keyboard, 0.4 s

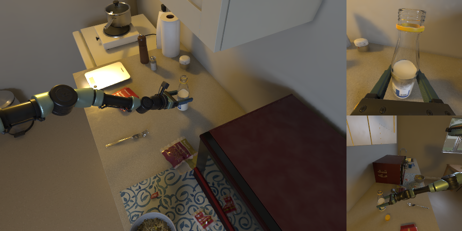R 52 763 728, 74 37 57, 61 0 -79, 56. Camera 833, -1 78 62, 100 1 0

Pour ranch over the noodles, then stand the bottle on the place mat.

> a1 r30 s25 e4 x11
